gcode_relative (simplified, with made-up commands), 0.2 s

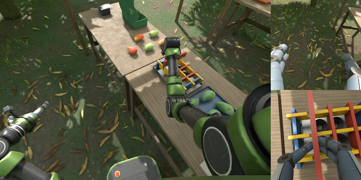R 701 -453 143, 4 -44 -90, -97 -22 6, 6, tips 0 -12 144, 12 11 146, -12 11 146. L 471 385 244, 77 28 -57, 34 -94 0, 126, tips 0 75 145, 12 -74 147, -12 -74 147. Base. Head -16 57. Camera 102 -19 808, 52 -15 -84, -27 -96 0

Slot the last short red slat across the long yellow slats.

T1 G91 G1 X2.3 Y2.7 Z-1.7 A-0.1 B-0.1 C0.2 S0.0
T2 G91 G1 X0.0 Y0.3 Z-0.1
